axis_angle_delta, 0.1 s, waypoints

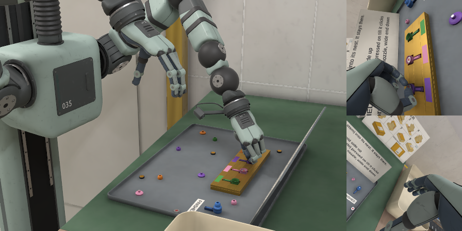R 529 -189 278, 0 0 -100, 100 0 0, 81, tips 13 -10 103, 18 89 104, 3 90 105, -11 90 102. L 594 94 21, 18 21 -96, -76 65 0, 1, tips 15 -28 90, 15 -47 92, 5 -37 58, -8 -35 52. Base. Camera 1019 -879 549, -52 78 -36, 84 55 -1

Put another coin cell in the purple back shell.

right position: 0.0 -0.1 0.0
left position: 0.0 0.0 0.0; rotation: 0.02 0.07 1.00 1.0; gripper: 0.2; thumb: 0.0 0.1 0.0; index: 0.0 -0.1 0.0; middle: 0.0 0.0 0.0; ring: 0.0 0.0 0.0
base: 0.0 0.0 0.0
